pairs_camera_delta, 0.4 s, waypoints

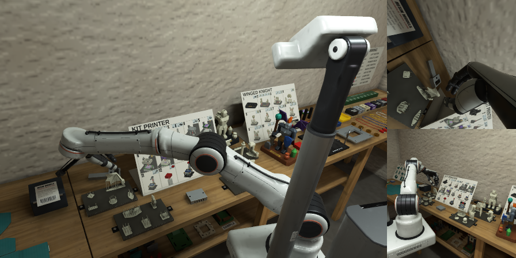R -332 141 1122, 45 57 69, -51 -46 72, 17, tips 21 47 177, 33 86 178, 9 86 178, -14 57 94, -30 56 85. Base. Camera 853, 6 -86 -51

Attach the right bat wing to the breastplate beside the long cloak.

position x=-5 y=+68 z=+40 grip=-1 thumb thumb_x=+0 thumb_y=+0 thumb_z=+0 index index_x=+0 index_y=-1 index_z=+0 middle middle_x=-1 middle_y=+0 middle_z=+0 ring ring_x=+0 ring_y=+0 ring_z=+0 little little_x=+0 little_y=+0 little_z=+0 | base forward=+0 left=+0 turn_left=+0.0
